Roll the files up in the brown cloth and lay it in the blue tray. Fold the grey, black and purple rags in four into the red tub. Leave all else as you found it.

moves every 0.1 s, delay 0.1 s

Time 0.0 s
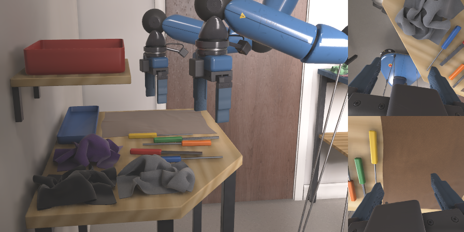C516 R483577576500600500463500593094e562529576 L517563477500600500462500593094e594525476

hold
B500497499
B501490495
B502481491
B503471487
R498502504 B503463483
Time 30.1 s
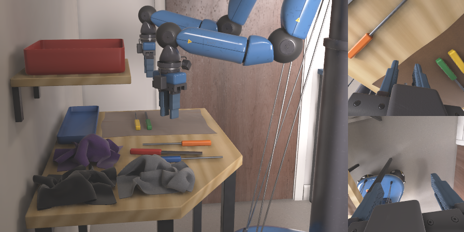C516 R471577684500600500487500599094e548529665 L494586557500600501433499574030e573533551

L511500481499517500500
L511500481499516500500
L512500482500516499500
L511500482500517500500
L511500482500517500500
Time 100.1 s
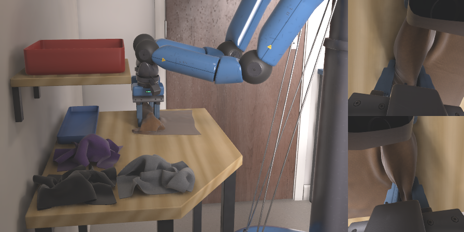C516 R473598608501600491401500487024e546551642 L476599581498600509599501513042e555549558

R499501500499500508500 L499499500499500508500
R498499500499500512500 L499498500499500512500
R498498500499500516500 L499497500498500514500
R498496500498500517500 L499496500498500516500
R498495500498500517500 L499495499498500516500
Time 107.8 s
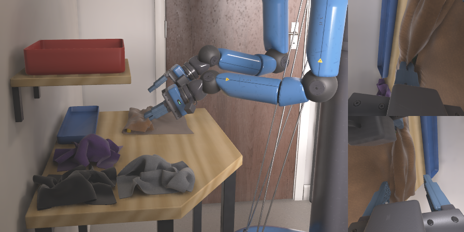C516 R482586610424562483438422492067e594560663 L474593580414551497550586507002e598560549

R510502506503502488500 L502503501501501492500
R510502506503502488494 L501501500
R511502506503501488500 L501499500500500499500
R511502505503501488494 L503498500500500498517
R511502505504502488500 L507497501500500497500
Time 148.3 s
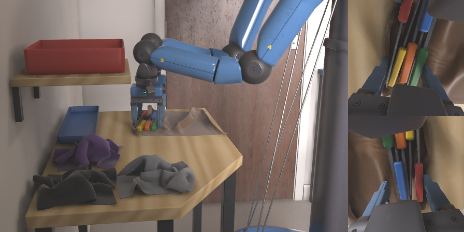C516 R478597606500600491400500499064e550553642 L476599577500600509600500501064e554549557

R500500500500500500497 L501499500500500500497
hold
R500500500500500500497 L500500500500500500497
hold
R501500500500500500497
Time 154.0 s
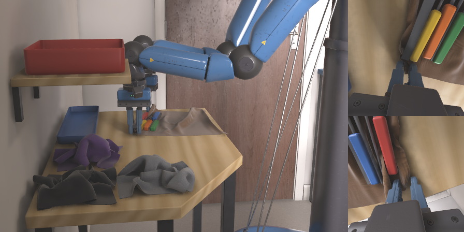C516 R470600622500600500401500513021e546552645 L467599562500600500600500502014e547545554

R504501499500500500495 L503500501
R504501499 L503500501500500500497
R504501500500500500497 L503500500
R504501500 L503500500500500500497
R502501500500500499497
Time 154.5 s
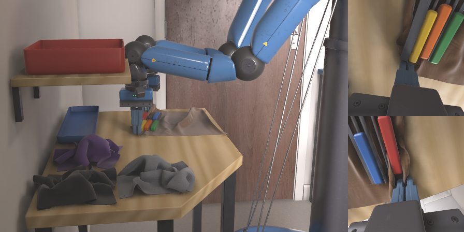C516 R472600621499600500401499513007e548553645 L469599562500600500600500502002e549546554

R501501500
L500500500500500500504
hold
R501501500500500500497
hold
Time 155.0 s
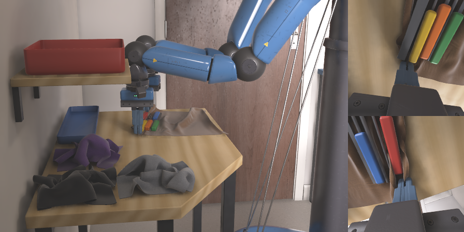C516 R472600621500600500401500514002e548553645 L470599562500600500600500502002e549547554

hold
R501501500500500500504
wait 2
R497500500500499500500 L499499499
R494499501500498500500 L497498499
R490498501500497500500 L495497498
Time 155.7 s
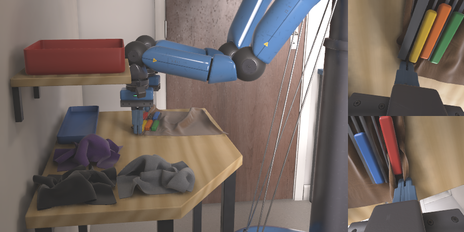C516 R472600621500600500401500513002e548553645 L469599562500600500600500502002e549546554

R487496501500497500500 L495495498
R486495501500497500500 L497494498
R486495500500497500500 L498493498500500501500
R486494500500497500500 L500493498500500502500
R488493501500497501500 L502493499
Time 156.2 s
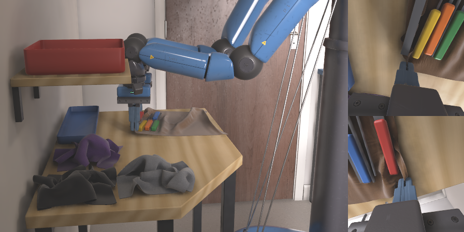C516 R464598622500600500400500507002e541550644 L467596561499600500600501502002e547545553

R493490502500497501500 L503493499500500501500
R496487502500497502500 L504493499500500502500
R499486502500498502500 L505494500499500502500
R502486501500499502500 L505495500499500502500
R505486501500498502500 L506495500500500502500
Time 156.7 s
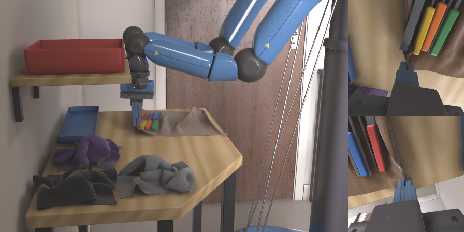C516 R462592622497600500400497502002e539548644 L469592560495600500600505502002e550547553

R507488501500498503500 L507496500500500503500
R509490501500499503500 L506496501500500503500
R511491501500499503500 L506496501500500502500
R511491500500499503500 L506496500500500502500
R511492500500499503500 L506497500500500502500
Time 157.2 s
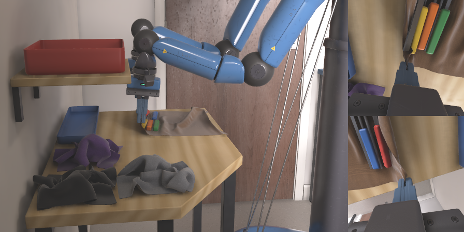C516 R466586623492600500400492500002e544551644 L472590561491600500600509502002e555550553

R511492500500499503500 L506497501500500503500
R511492500500499503500 L506496501
R509493501500499502500 L505497500500500502500
R507495501501499501500 L503497500
hold
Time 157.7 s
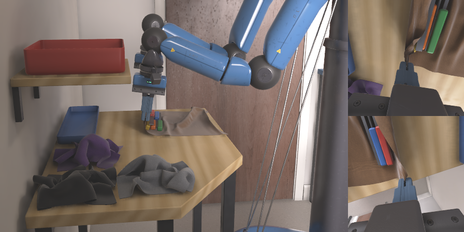C516 R472582623486599499401486498002e550554646 L475589561486599500599514502002e560552553

R501500500500500500500
R500500500
hold
hold
hold
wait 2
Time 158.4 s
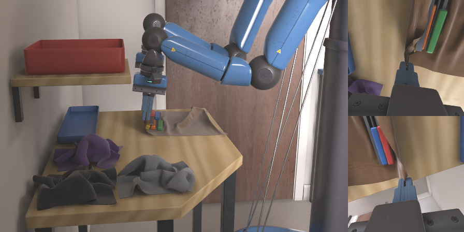C516 R472581623486599500401486498002e551554646 L476588561486599500599514502002e560552553

hold
L501500500
R501499500
hold
hold
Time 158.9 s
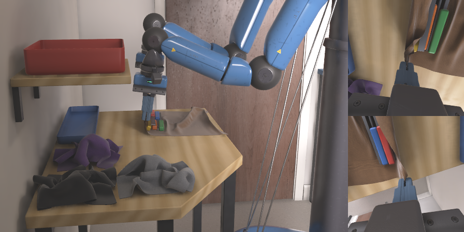C516 R472581623486599500401486498002e551554646 L476589561486599500599514502002e560552553

hold
R503501501500500503500 L502500500500500503500
R507502501500500506500 L504500500499500506500
R512502500500500508500 L507500501499500508500
R515503500500500510500 L510499501500500510500
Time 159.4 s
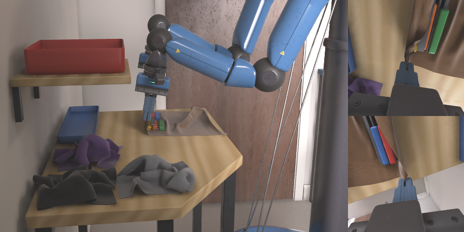C516 R474582623481598500402481498002e554555646 L477589561481598499598519502002e563554553

R515504501500500511500 L510500501500500511500
R515504501499500511500 L509500501500500511500
R515504500499500511500 L509501501500500511500
R513505501500500511500 L509502501500500511500
R511508500500500511500 L508503501500500511500
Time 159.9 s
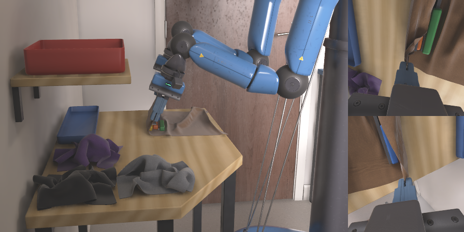C516 R483584623461592499408461498002e573560652 L482589562461592499592539502002e579559552

R510511500500500511500 L507504500499500511500
R509511500500500511500 L507506500499500511500
R509511501499500511500 L507506500500500511500
R509511500499499511500 L507505500500500511500
R509511500500499511500 L506504500500500511500
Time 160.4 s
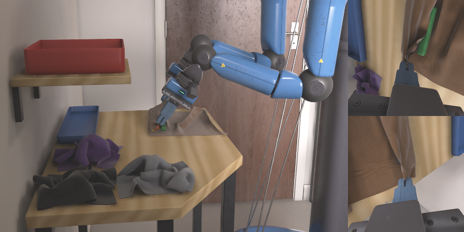C516 R488590624442582499418442498002e590560659 L486592562442582499582558502002e595560549

R507509500500500509500 L505504501500500509500
R505506501500500506514 L504503500500500506514
hold
hold
hold
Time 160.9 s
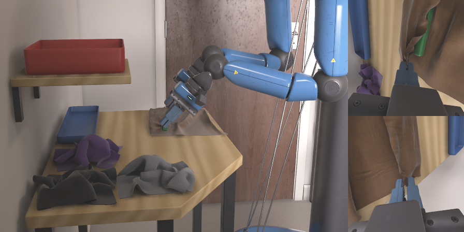C516 R491594624433574498426433498016e599559665 L488593562433574499574567502002e605560548

hold
hold
R501499500500500500512 L501499500500500500512
hold
R500499500 L500499500
